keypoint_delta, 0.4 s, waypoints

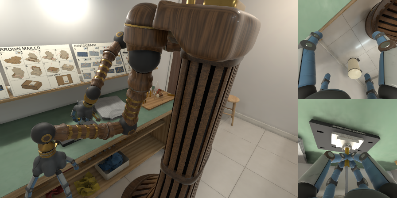R -393 669 931, -42 88 23, -88 -34 -33, 10, tips 0 -12 176, 11 1 176, -1 17 179, -19 -2 180. L -361 724 516, 0 100 0, 56 0 83, 195, tips 0 110 179, 110 0 179, 0 -110 179, -110 0 179. Base. Camera 791, 4 45 89, 100 -10 0

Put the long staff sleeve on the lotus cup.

R499506502496498498504502502t500499500i501500500m500500500r500500500 L500500500499500500499500500 B500500500
